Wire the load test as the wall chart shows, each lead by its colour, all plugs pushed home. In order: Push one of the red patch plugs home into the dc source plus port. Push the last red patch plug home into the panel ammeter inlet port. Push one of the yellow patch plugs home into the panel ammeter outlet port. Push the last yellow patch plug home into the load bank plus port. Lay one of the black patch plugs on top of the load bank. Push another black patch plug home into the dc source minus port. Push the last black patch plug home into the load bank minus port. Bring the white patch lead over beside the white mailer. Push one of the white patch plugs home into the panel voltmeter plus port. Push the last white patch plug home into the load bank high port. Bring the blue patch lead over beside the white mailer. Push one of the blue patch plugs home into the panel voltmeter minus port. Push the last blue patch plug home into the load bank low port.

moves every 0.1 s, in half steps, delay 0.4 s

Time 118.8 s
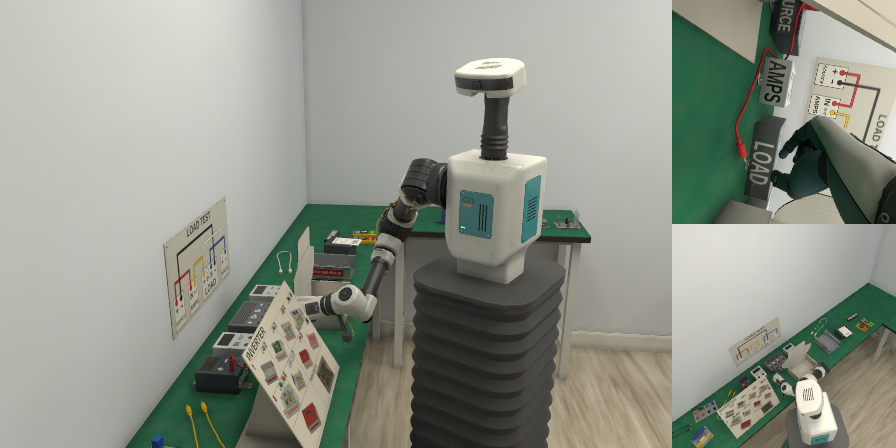C517 R466714681459552575410492456009t515530625i516563625m506543575r490540566l478540559e547645708

hold
hold
R497496498
hold
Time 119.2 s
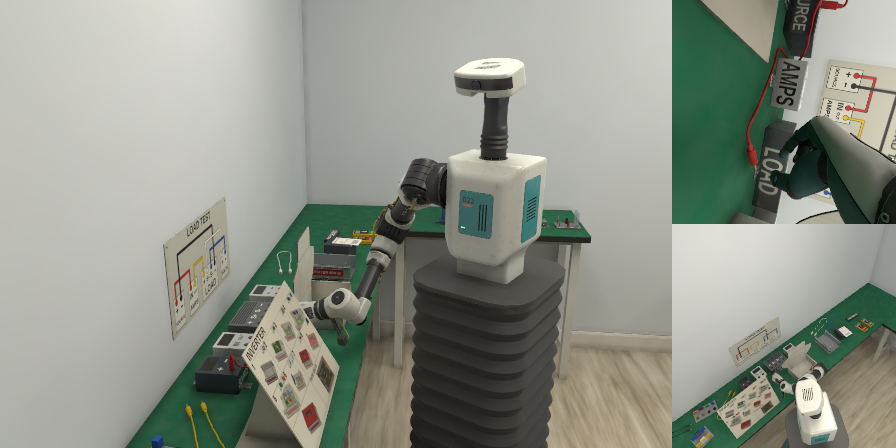C517 R463718682459554574411496454009t515530625i516563625m506543575r490540566l478540559e546646707

hold
hold
R502512494498500499500
R505528491495500496500
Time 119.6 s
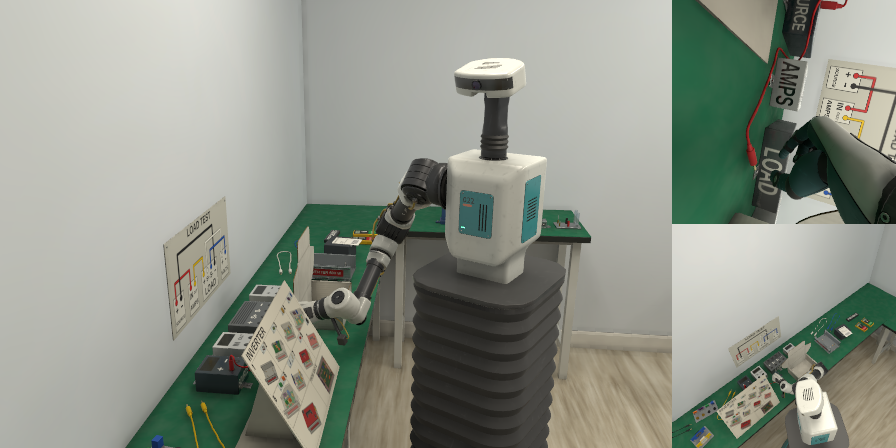C517 R462718682459554574411496454009t515530625i516563625m506543575r490540566l478540559e545645707

R506534492495500496500
R503530492496500499500
R504526495
R501522496
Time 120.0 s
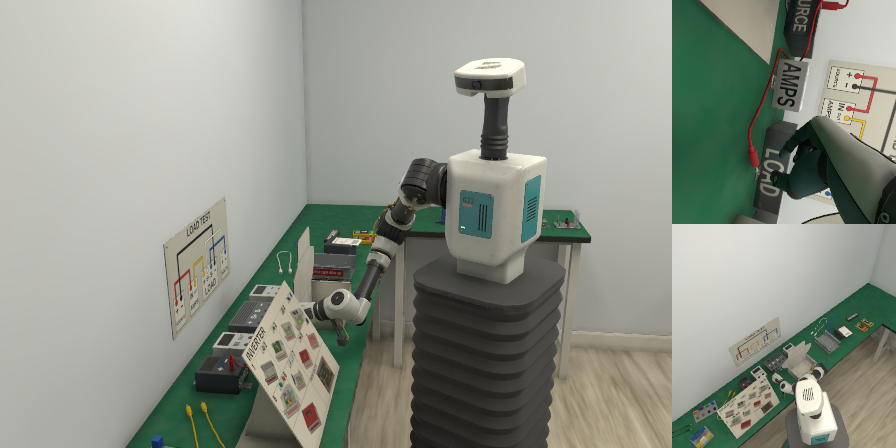C517 R462720681460555573411496454009t515530625i516563625m506543575r490540566l478540559e546646707

R501518498
R500512497
hold
hold
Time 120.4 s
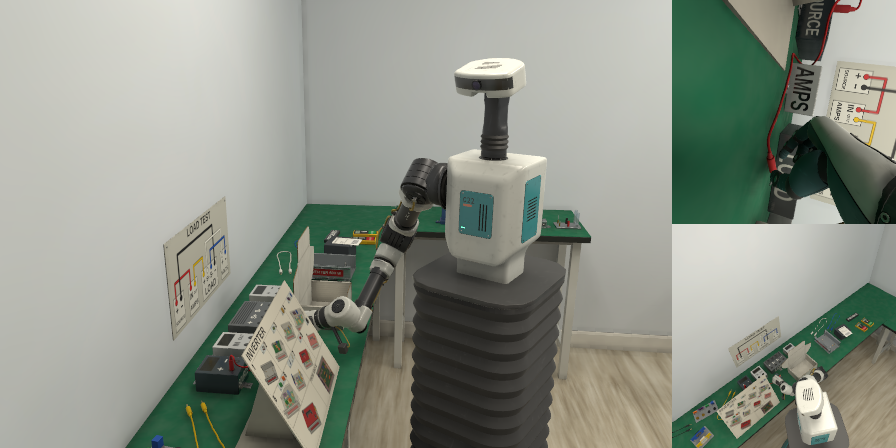C517 R463726680460557572411495455009t515530625i516563625m506543575r490540566l478540559e549651703

R501498498
Rt501501500
hold
hold
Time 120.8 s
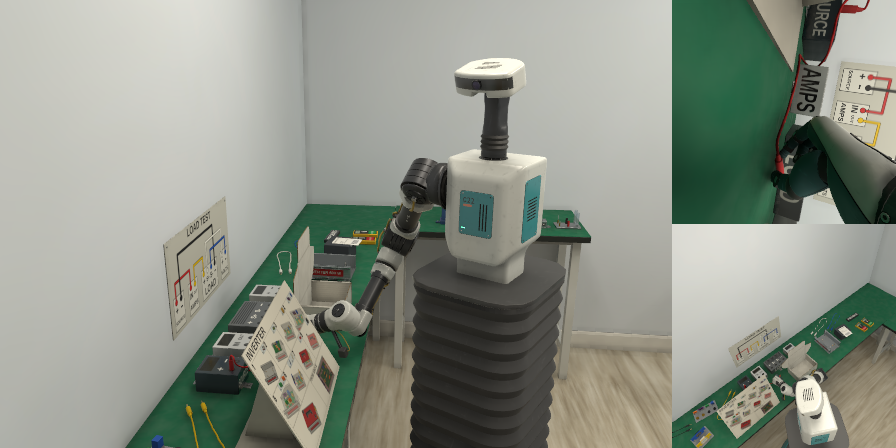C517 R463729680460557572411495455009t514530625i516563625m506543575r490540566l478540559e550653701

hold
R500498500
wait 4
R500500497t502500499
R500502497
hold
Rt502503501i500497501
hold
Ri500495500
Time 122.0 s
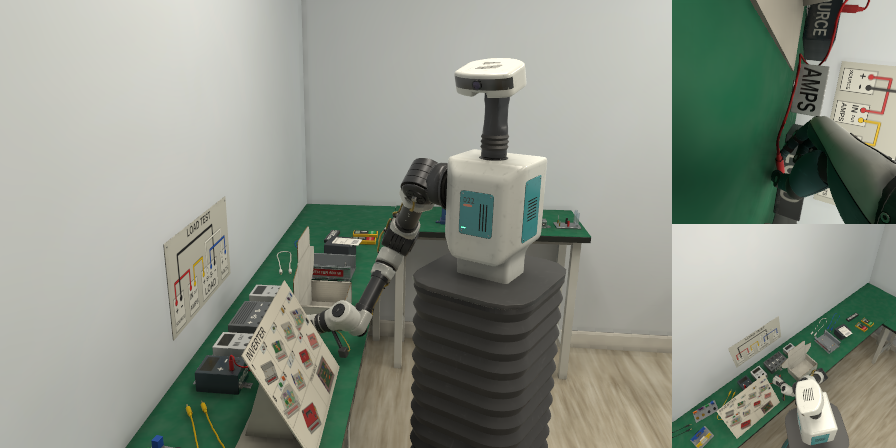C517 R463729681460557572411495455008t514530624i516563625m506543575r490540566l478540559e550653701

R500502500t502506500i501492500
Rt502507500
Rt502507499i501491499
Rt502503499i501493498
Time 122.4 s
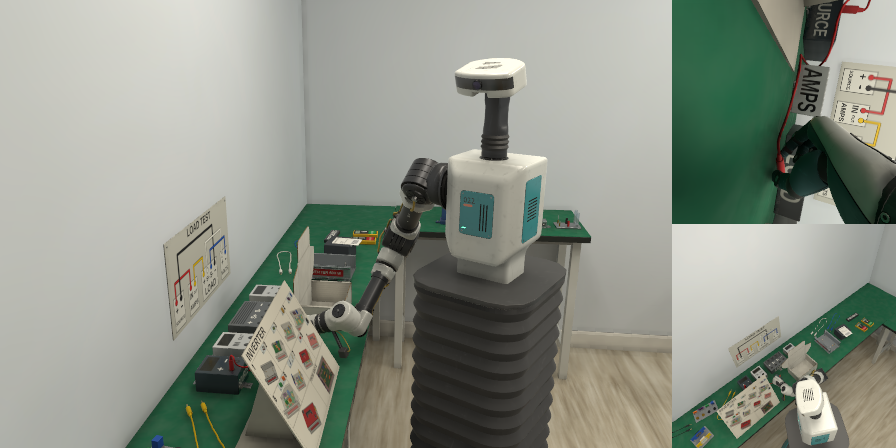C517 R463729680460557572411495454007t513531625i515562626m506543574r490540566l478540559e550654701

Rt502507497i502489496m500500498r500501498l501500499
Rt502509497i502488496m500500497r500500497l501500497
Ri502488496m500500497r500500497
Rm500500497r500500497l500500498
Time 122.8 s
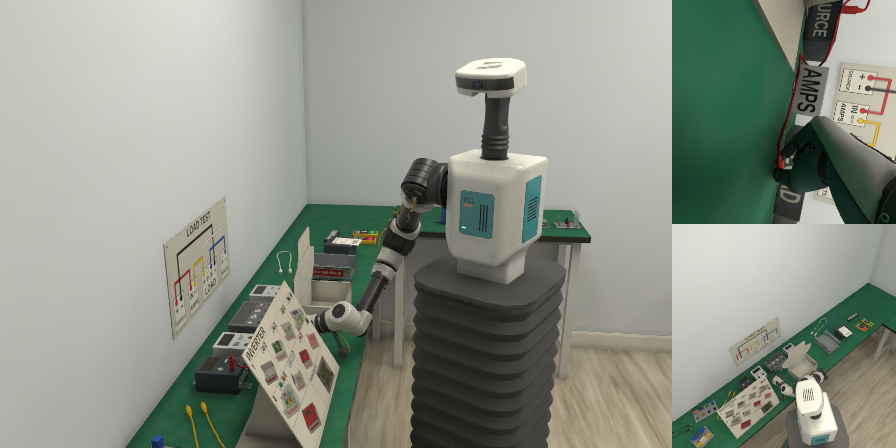C517 R463729680460557572411495454001t513535625i515559627m506543574r490540566l478540559e550654701

Rm500500497r500500497l500500498
hold
Rm500500497r500500497l501501498
hold
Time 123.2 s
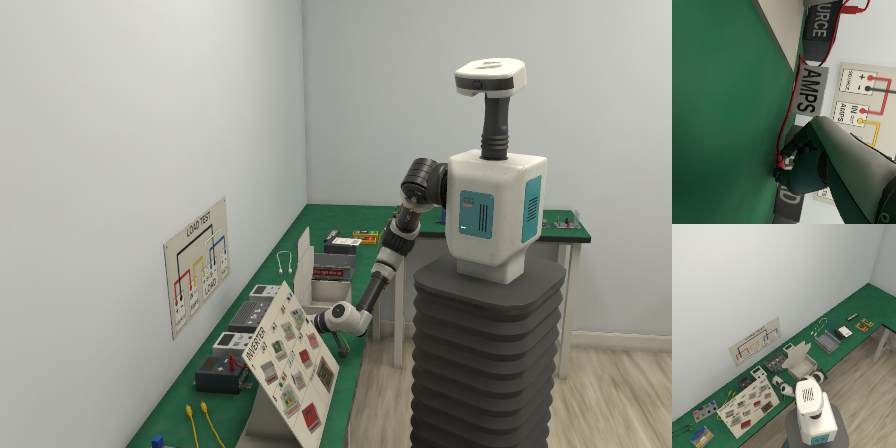C517 R463729680460557572411495454000t514536624i516558627m506543571r490540563l479540557e550654701

Rm500500497r500501498l500501498
hold
R501496498500500500500t502509497i503486495m500501498r500501499
R501494498t502515496i503480493r499501499l500500499
R503490500500500497500t503518494i504479492m500501498r499501498
R501484498t502514496i503485495l500501499
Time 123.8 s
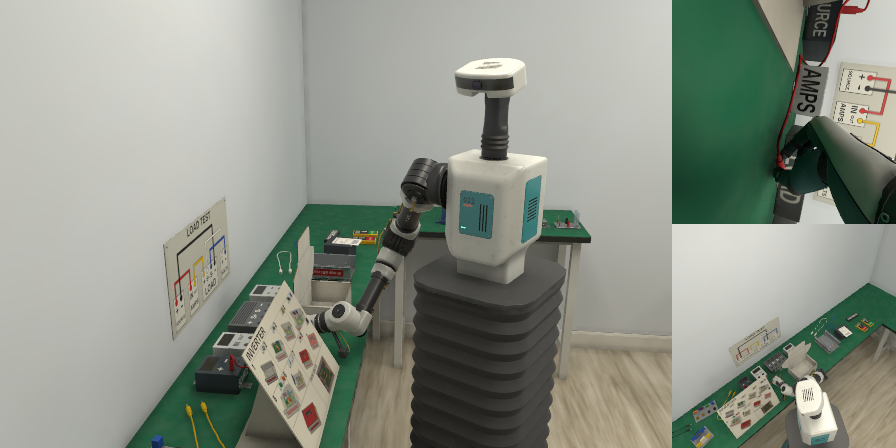C517 R463729680460557572411495454000t514536624i516558627m506544567r490540559l479541554e550654701

R502480497t502510497i500491497m500500498r500501498l500501499
R502488497t504511497i495489496
R500492497t506509497i498490496r500501499
hold
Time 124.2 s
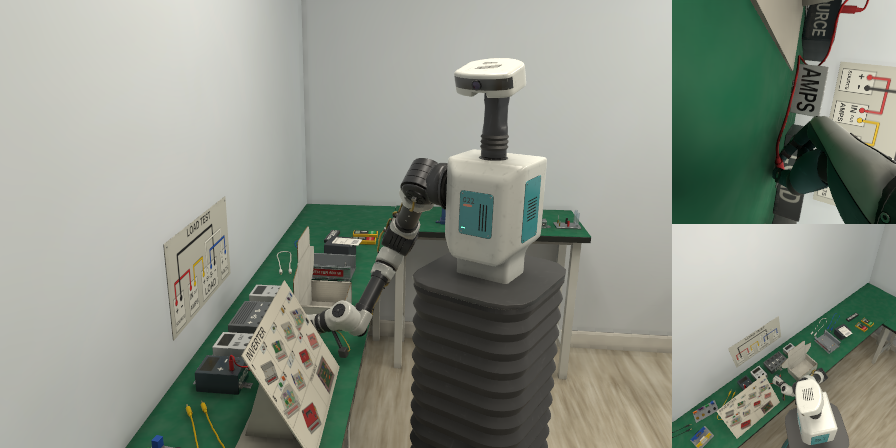C517 R463729681460557572411495454000t514535625i518555626m506545565r490541558l478541552e550653702

Ri502490497
Rt502511497m500500501
hold
hold
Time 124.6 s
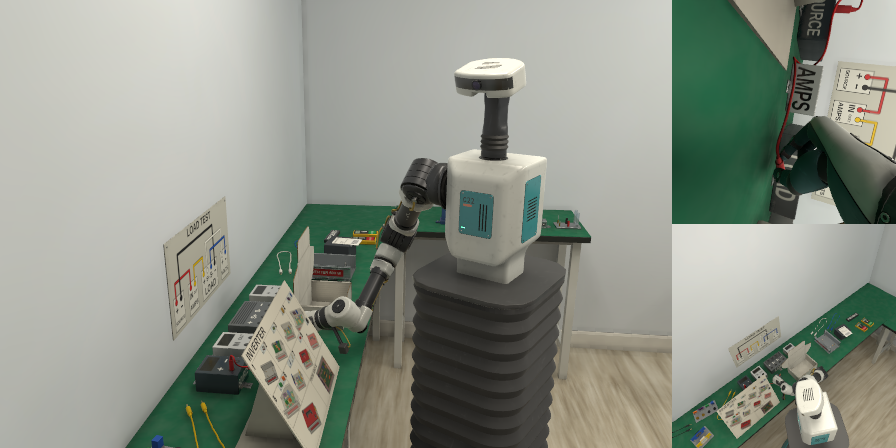C517 R463726681460558571411496454001t513535625i516556626m506545563r490542556l478542551e549651703

R498468499
R501438498500502500500
R517410491502504507500
R535396484503508515500t501512497i501489496
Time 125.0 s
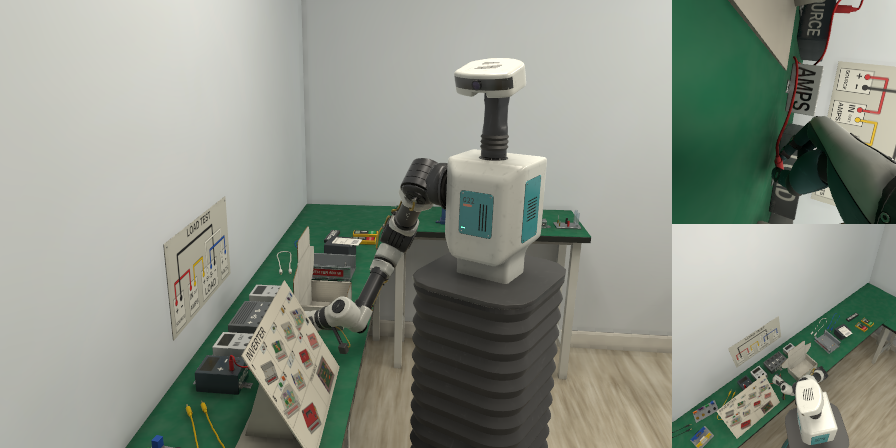C517 R463726681460557572411496454001t515534625i517556627m506545564r490543556l478542551e549651703

R546384483505510524500t501513496i501487495m500500499
R549378485508512529500t502515495i502486495
R545374484510514530500t502517494i503485494
R536372480510514530500t502519494i503483494
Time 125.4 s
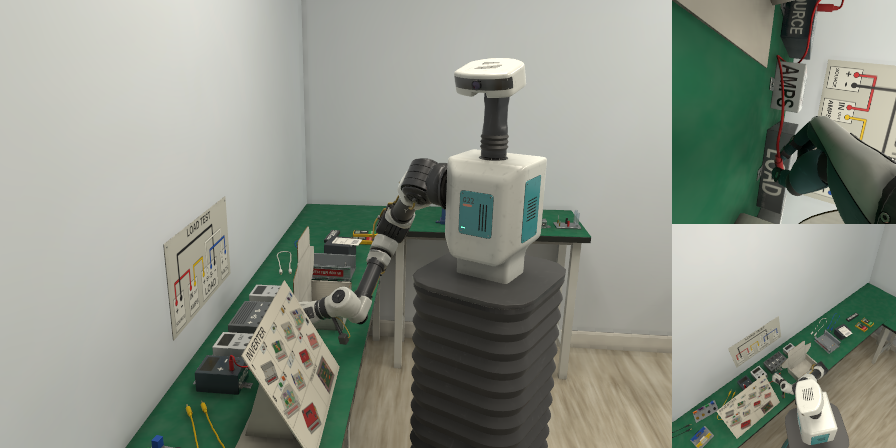C517 R464718681461557572411495455001t515534625i517556627m506545564r490543556l478542551e545644709

R519372469508512529500t502520493i503481492
R503374457509512527500t503519493
R481382443509508522500
R463390434506506515500
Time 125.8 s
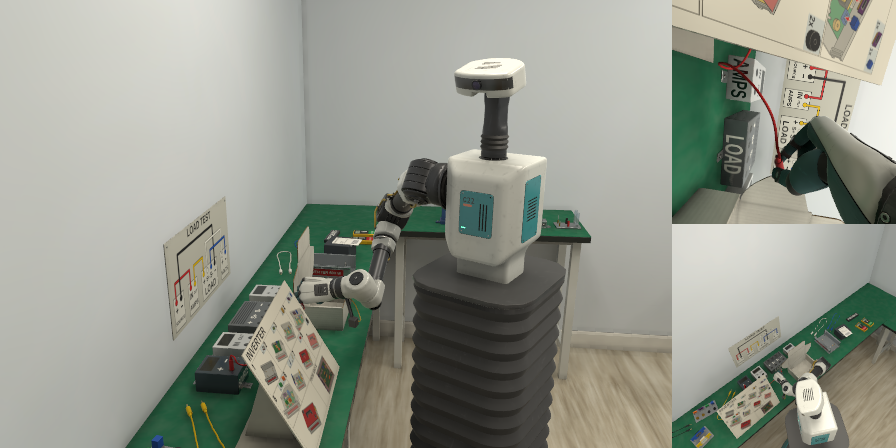C517 R474692678457547577410480462001t515535625i516556626m506545563r490543556l478542551e546636714

R439408425504502505500
R419428422501498496500
R400450423496496482500
R391470429492496471500
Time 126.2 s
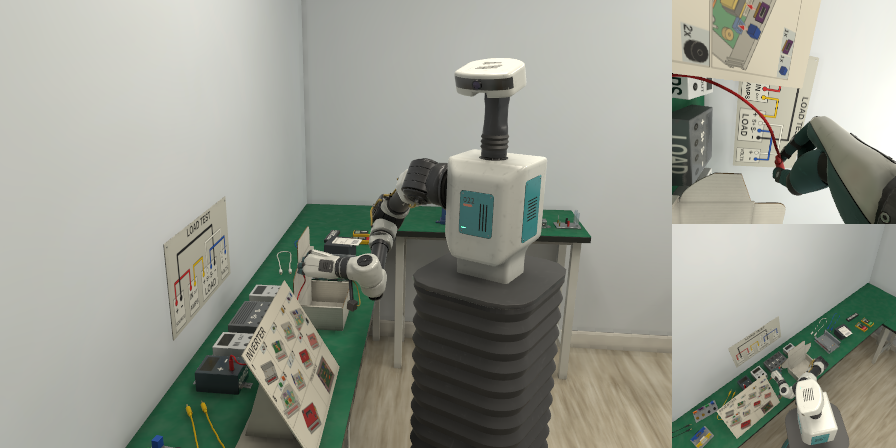C517 R475667670455535582412466467000t514535625i516555626m506545563r490543556l478542551e540637712

R390500436485496461500
R393526443477496452500
R401548452470494447500
R415558463467494447500
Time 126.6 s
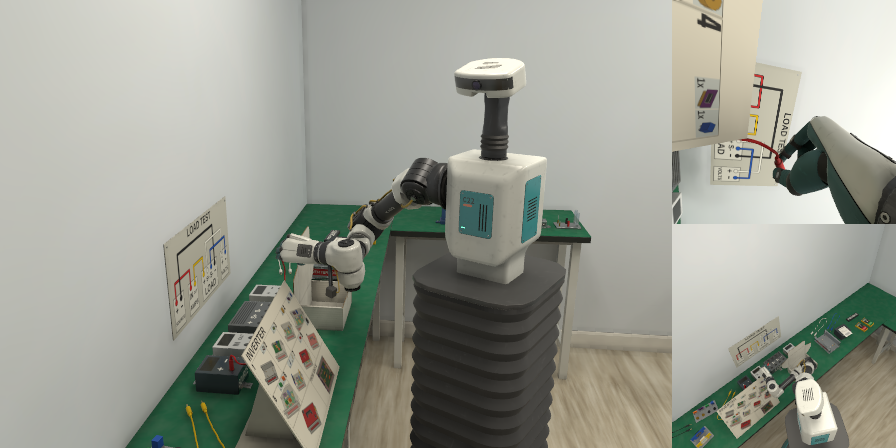C517 R459652656456537582411469467000t513535625i516555626m506545563r490543556l478542551e521642700

R429564471466494446500
R440566476463494446500
R451566485461496450500
R459566494457496451500
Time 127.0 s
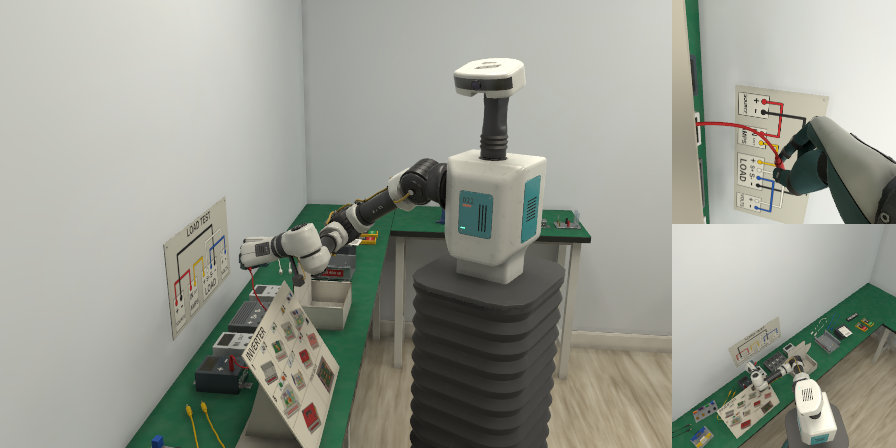C517 R439655646468556576406490467000t513535625i516555626m506545563r490543556l478542551e505639690

R468564503454496455500
R474560510451498455500
R484558518448498460500
R492556524446500466500
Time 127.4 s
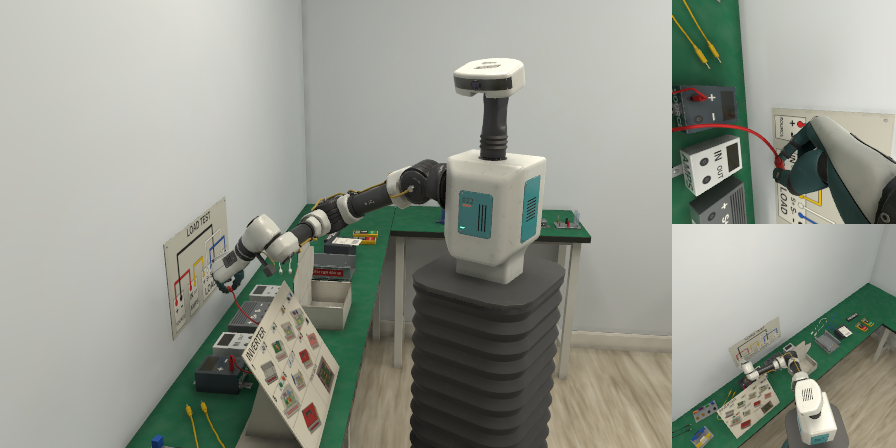C517 R425670640495582556410521462000t513535625i516555626m506545563r490543556l478542551e497630687

R501552531445502470500
R509550535442506473500
R515542539442508480500t505520493i503483493
R521538541443512486500
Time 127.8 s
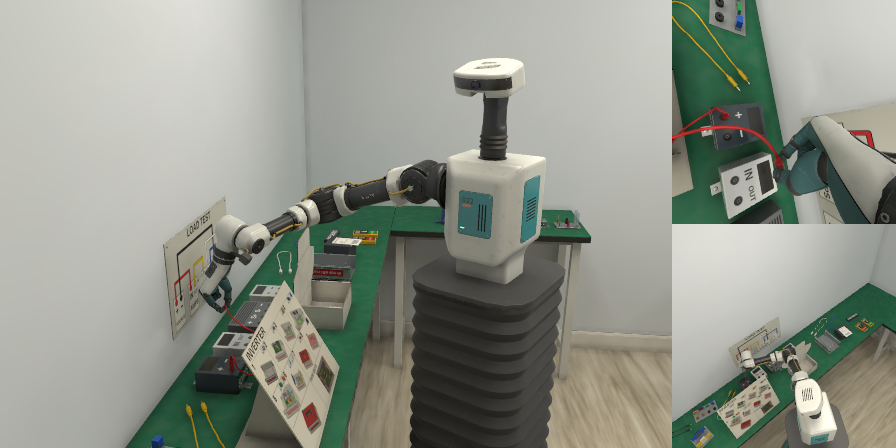C517 R421682640520593531419533452000t513535625i516555626m506545563r490543556l478542551e494622688

R527532541443514492500
R534530541444516494500
R532522537450516499500
R528512529463514502500
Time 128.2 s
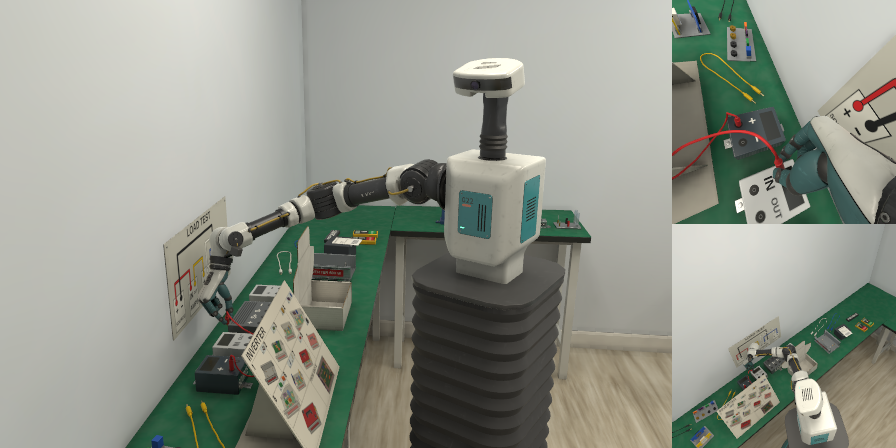C517 R422695646541591489424526440000t514535625i517555626m506545563r490543556l478542551e494620689

R519502515478508503500t505518494i501484494
Rt504513496i500489496l500500499
Rt504510497i500492497
Rt503511497
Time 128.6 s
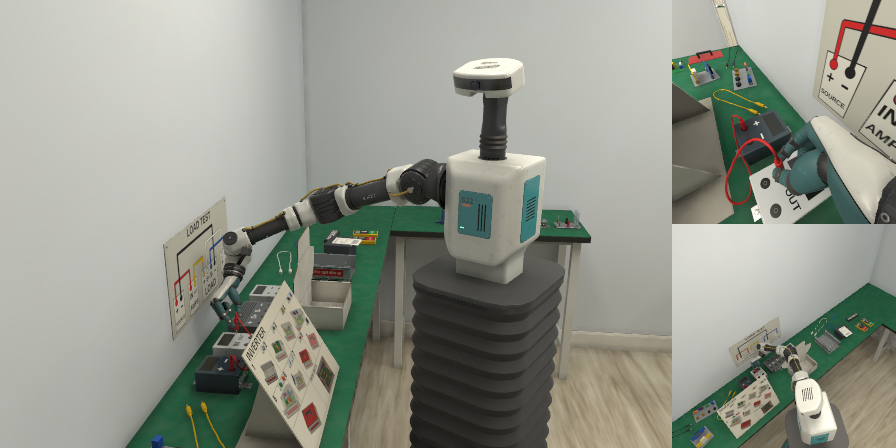C517 R426701653541579455419509442000t514535625i518555626m506545563r490543556l478542551e496624689

Rl501500501
hold
hold
R508494496
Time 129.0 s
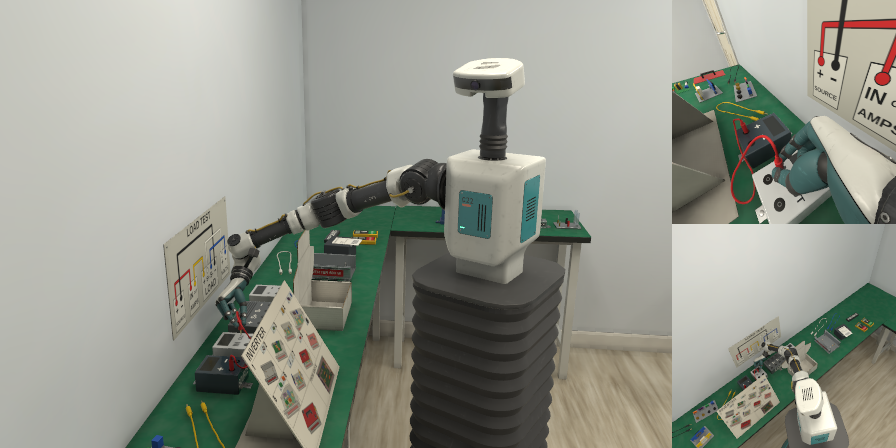C517 R428702656537573443416500445001t515534625i516556626m506545563r490543556l478542551e497626689

R509492495
R508492496
Rt501510497m500500501
hold
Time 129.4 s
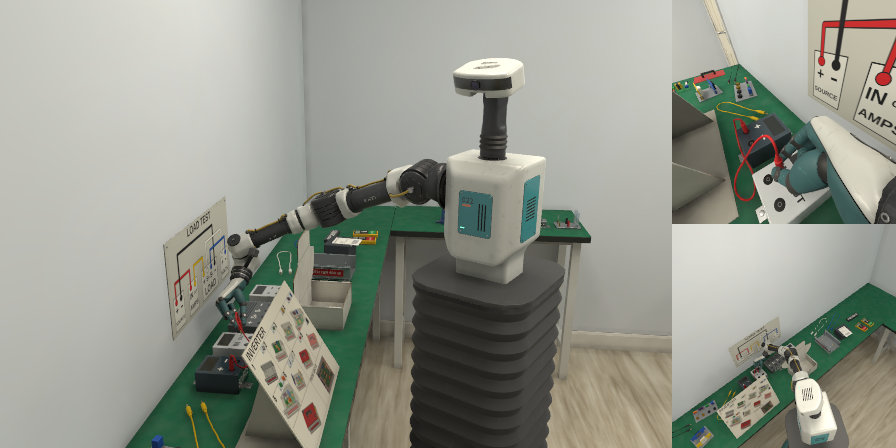C517 R428702656538573443416500445001t516535625i516557626m506545563r490543556l478542551e497626689

hold
hold
hold
hold
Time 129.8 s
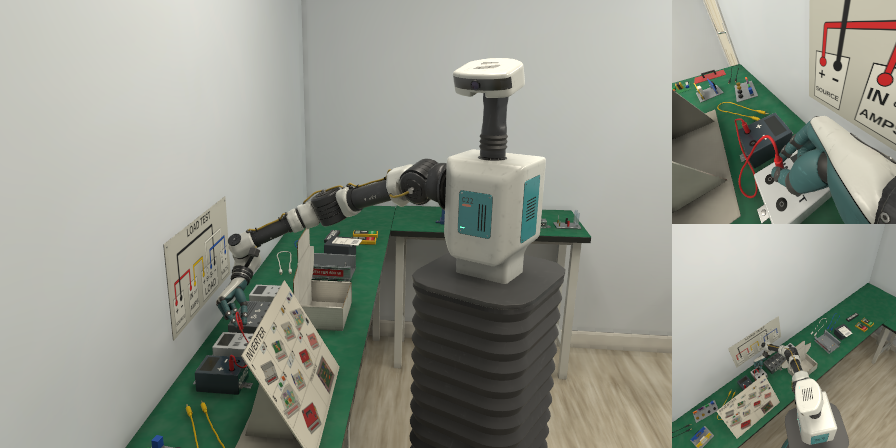C517 R429701656538573443416500445001t516535625i516557626m506545563r490543556l478542551e497625690

hold
R510496493497498500500t500510497i502490497
R515500487494498501500
R518502483494496501500
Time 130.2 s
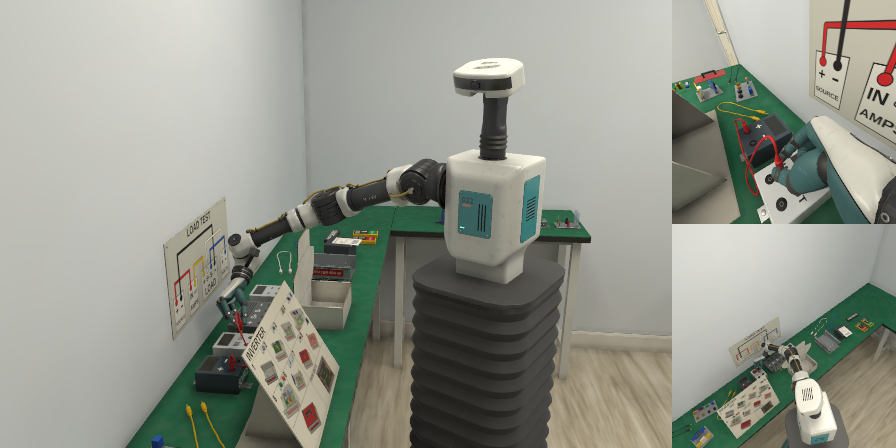C517 R429702656538573443416500445001t515535625i516557626m506545564r490543556l478542551e497625690

R518504483494496501500
R515506484495496504500
R515508484494496501500
R515510487496496502500
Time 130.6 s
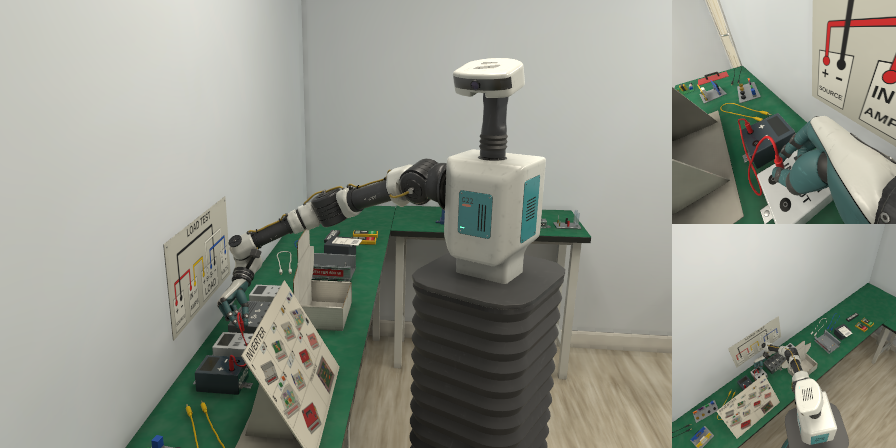C517 R430702654538572442417499444001t514535625i516557626m506545564r490543556l478542551e497625690

R511508489497498500500
R508504493
R505498496
hold
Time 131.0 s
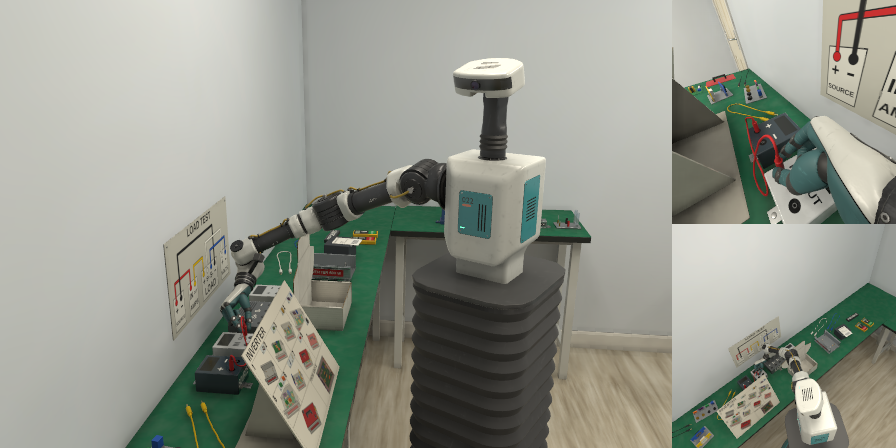C517 R433704652540570440419496442001t514535625i516557626m506545564r490543556l478542551e498628689

hold
R504496498500500503500
R504498498500500507500
R505500496500500507500
R505500496501500506500
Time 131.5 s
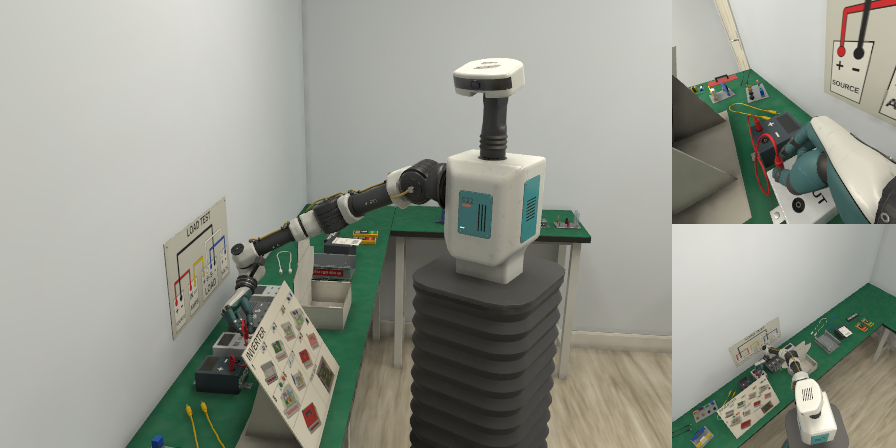C517 R433706651540569440419495441001t514535625i516557626m506545564r490543556l478542551e498630688

R504500498
R504500498
hold
R502500497
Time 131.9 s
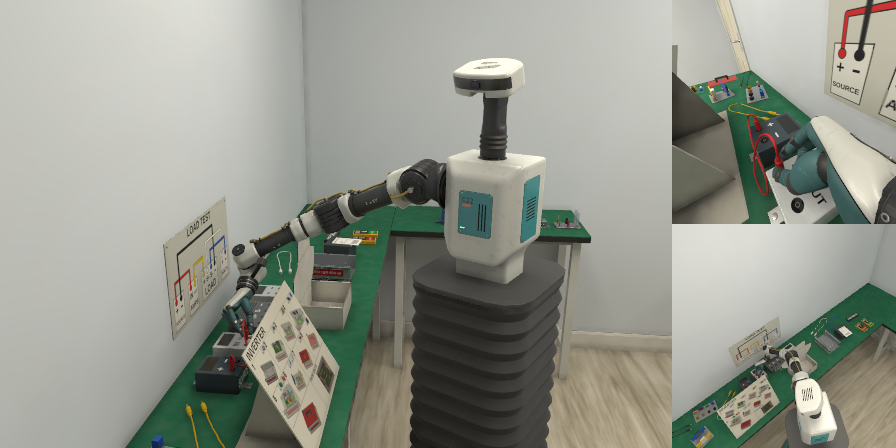C517 R433707651538570440419493441001t514535625i516557626m506545564r490543556l478542551e499630689

R502500497
R505500496
R507502498
R504502498500500500500t501512496i501488496m500500499
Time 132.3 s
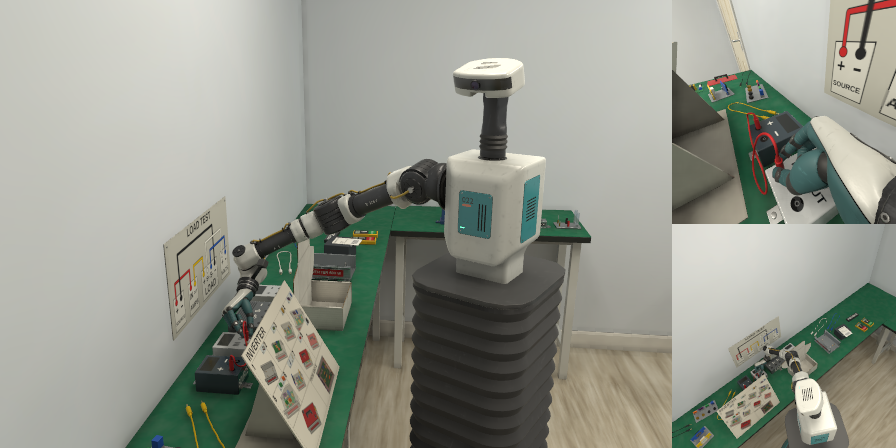C517 R433708651537571440420492441001t514535625i516557626m506545564r490543556l478542551e499631689

R502494497t502514495i502485495
hold
Rt501514496
hold
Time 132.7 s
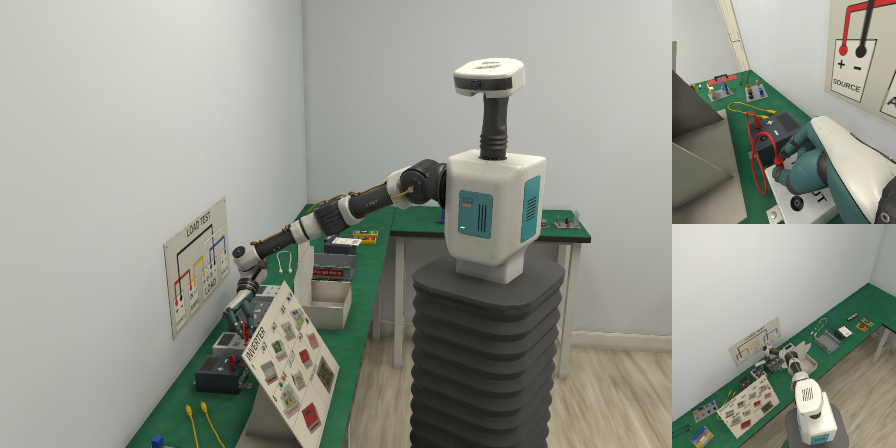C517 R434709651537571440420492441001t515535625i517557626m506545564r490543556l478542551e499632688

hold
hold
R505498496t501511497i501489497l500500499
R505500496501500498500
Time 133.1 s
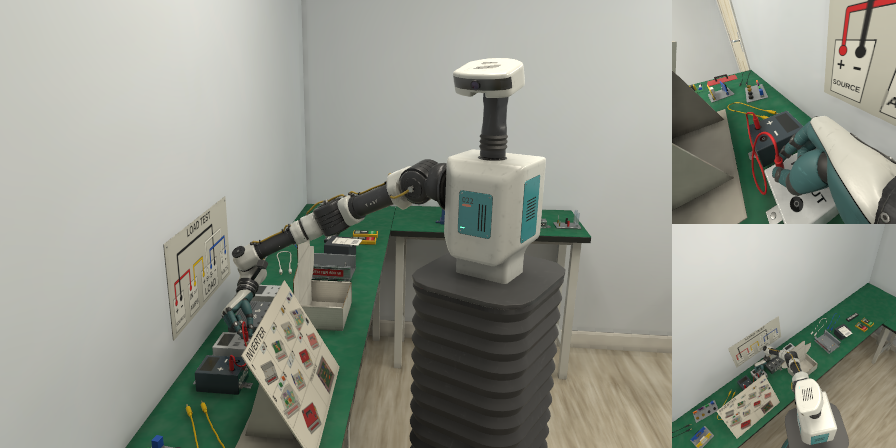C517 R433708651537571440420492441000t515535624i517556626m506545563r490543556l478542551e499632687

R504502498502500497500t501511496i501488496
R504504498t501513496i502486495
R504504498t501515495i503484494
R505506496502500497500t501517494i503483493
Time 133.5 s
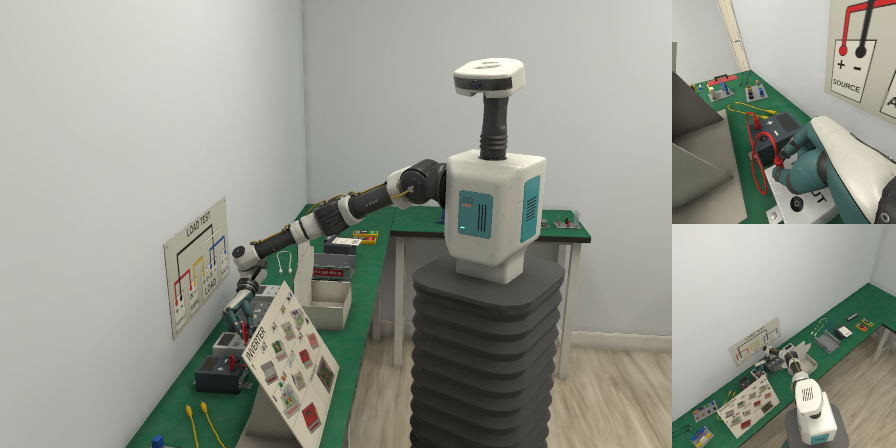C517 R433708651537571440420492441000t515535625i516557627m506545563r490543556l478542551e499632688

Rt501519493i503481493
R505504496503500500500t501521492i503480492
Rt502521492
Ri503479491
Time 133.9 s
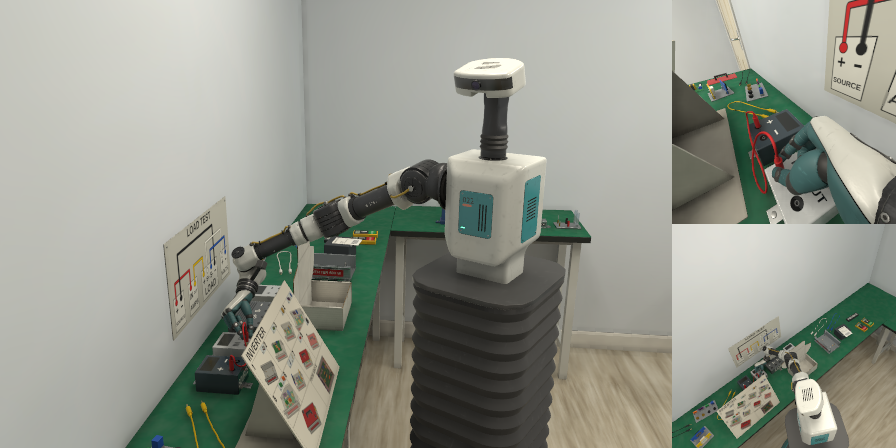C517 R433709651538570440420493441000t515535625i516556626m506545563r490543556l478542550e498633686

Rt502519493
R504494495
hold
hold
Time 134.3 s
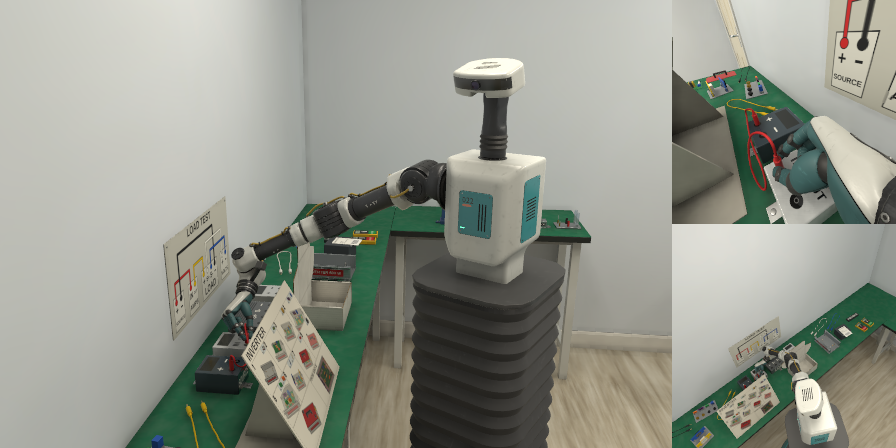C517 R433710651539571441419495441000t515536624i522556627m506545563r490543556l478542550e498633686

R502500497501500498500
R502502497504500495500t505519493
R504504495505500494500
R505504494504500495500
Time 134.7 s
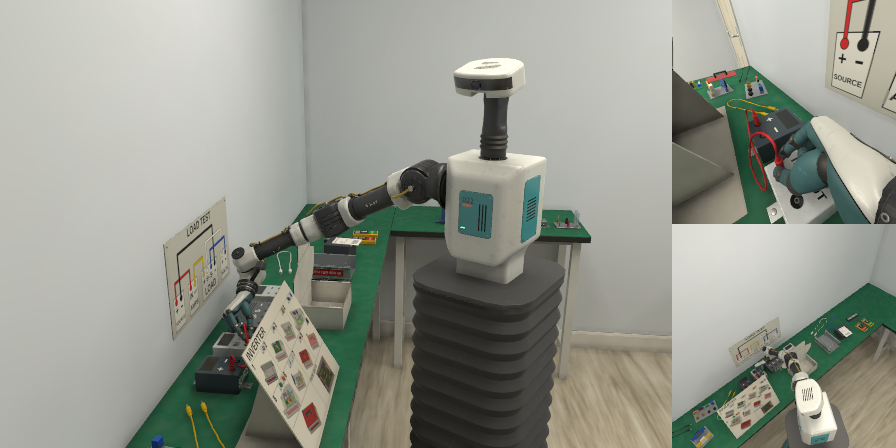C517 R434710651539571441420495441000t514536624i518556627m506545563r490543556l478542550e498633686

R504504495502500497500
hold
hold
hold
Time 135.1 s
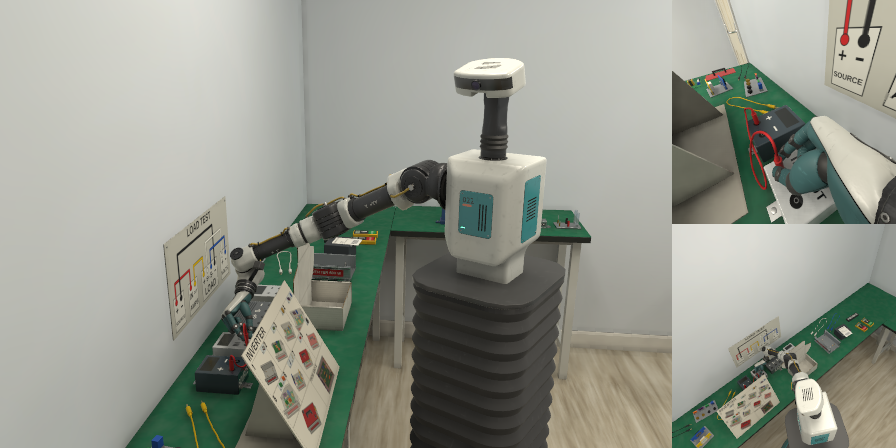C517 R433710651541571442419498441000t515536624i518556627m506545563r490543556l478542550e498634685

R507504498
R507506498
R507508498
R508508496
hold
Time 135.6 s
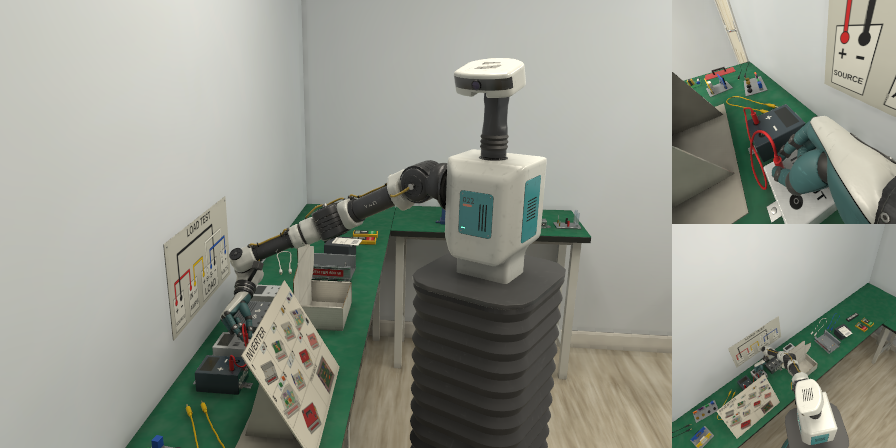C517 R433710651542570443419499441000t516536624i518556626m506545563r490543556l478542550e497634683

hold
hold
R505500496
R505494496503500500500t501515495i501485494
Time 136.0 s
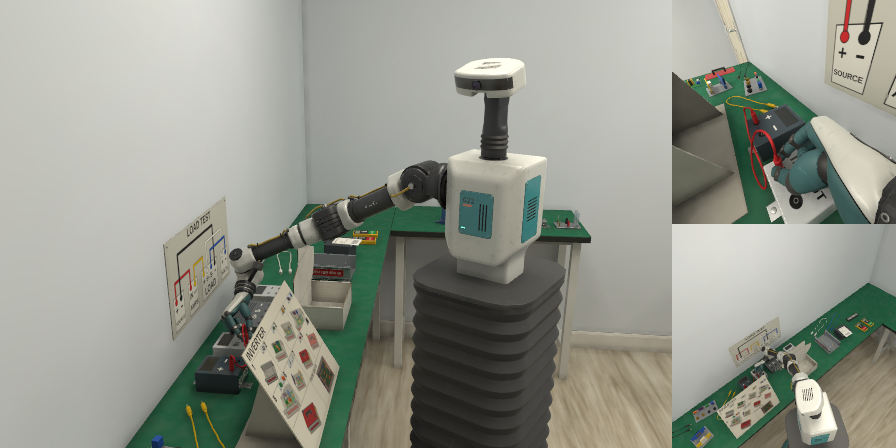C517 R433711651542570443419499441000t517535624i518556626m506545563r490543556l478542550e497635683

R505494496t500505498i500495498
Rt501499500i500501500
Rt501497500i500503500
Rt501495500i500505500
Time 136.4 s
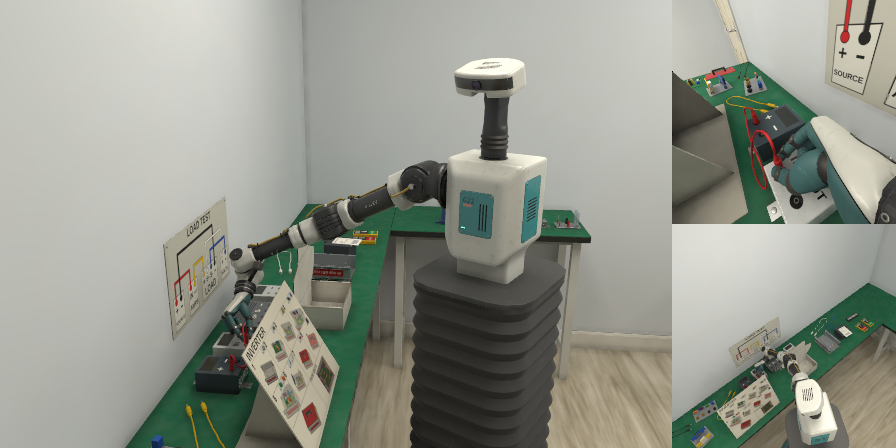C517 R433710651542571443419499441000t516535624i518556626m506545563r490543556l478542550e497635683

Rt500493500i499508499m500499505r500500503l500498504
Rt499496500i497506499m500498507r500499504l500499503
Rt499500500i498502499m500498507r500498507l501498505
Rm500500503l501499502
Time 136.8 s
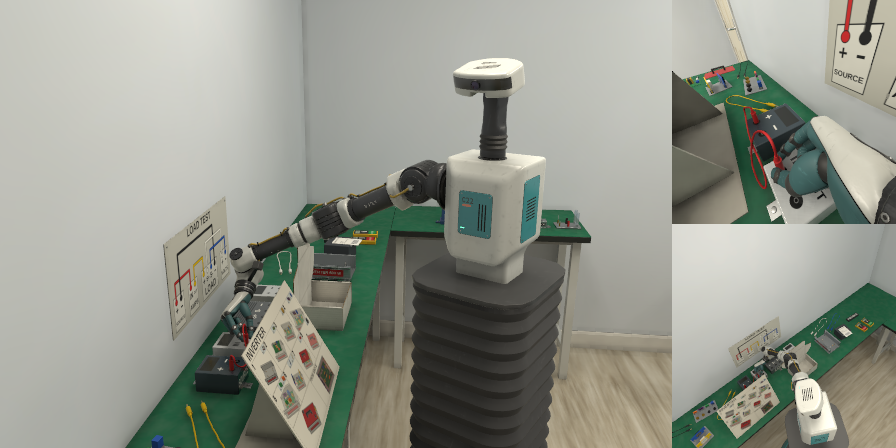C517 R433710651542571443419500441004t516533624i518559627m506545563r490543556l478542550e498634685

Ri499499500m500500502r500500503l500500502
Rm500500502r500500502l500500502
Rm500500502r500500502
Rm500500502
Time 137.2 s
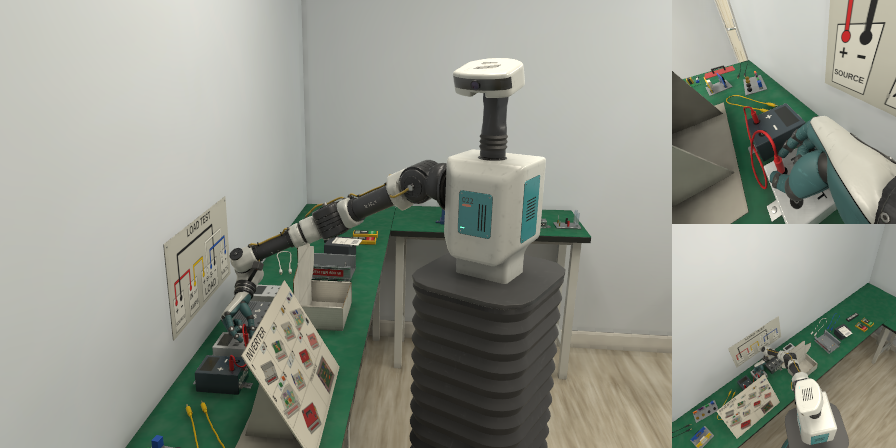C517 R433710651542571443419500441010t515529624i516565625m506542570r490541562l478540555e498634685

Rr500500502l501500502
R505484496502498501500m500501502r500499501
R506468495504494505500
R510458490508488509500
R517462488510486510500
R518470486510486510500
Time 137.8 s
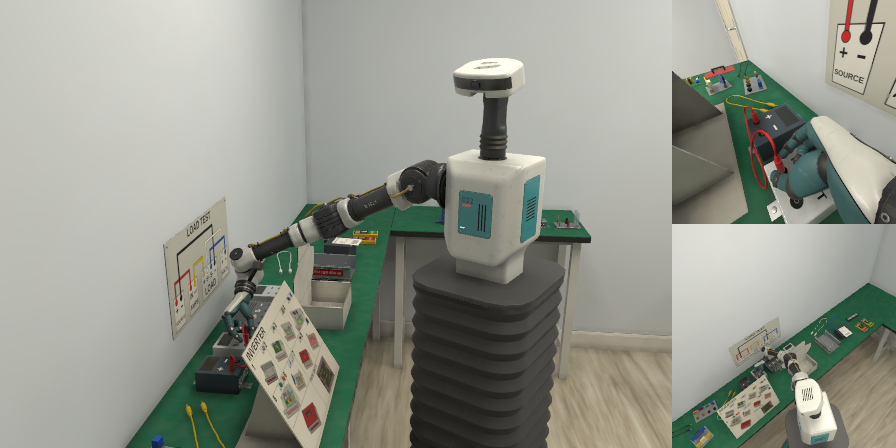C517 R433710651542571443420500441009t515530624i515564626m507542573r490541566l479539558e498634685

R518478486510484510500
R520484487510484510500
R521490489510484510500
R521496489511484509500
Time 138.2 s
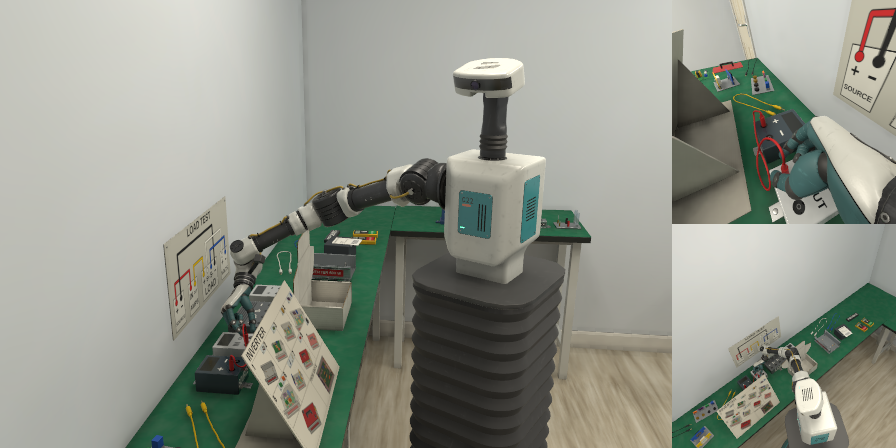C517 R435705650542575450424499435009t515530624i515564625m507543574r490540566l479540559e498625691

R523502490510484510500
R520510493508488509500
R516520495505492506500
R511518496503496502500
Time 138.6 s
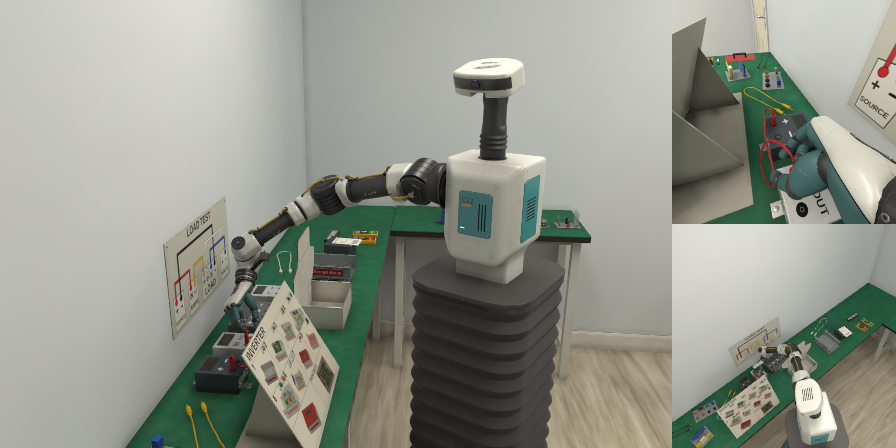C517 R438703648541582461433499426009t515530624i515564625m507543574r490540566l479540559e497617694

R508510496502498501500m499500501
hold
R503500500
Rm500501502
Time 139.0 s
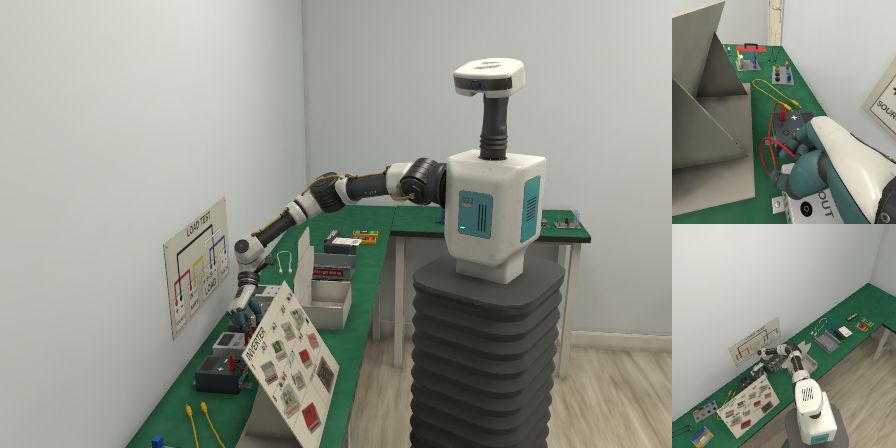C517 R441706647540586469439499421009t515530624i515564625m507543573r490540566l479540559e496615694

hold
R503504500m500501503
R503508500
R503510500
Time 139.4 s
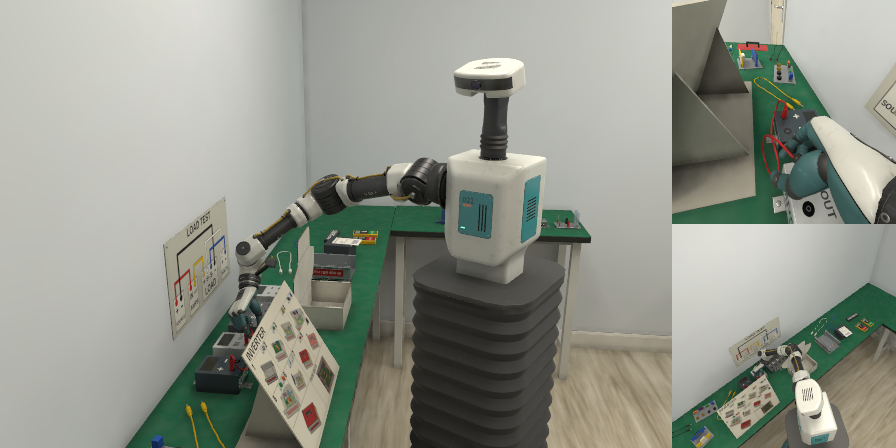C517 R442707647539587469439499421009t515530624i515564625m506543573r490540566l479540559e497617695

R503512500
R503514500
R503516500r500501501
R506518499
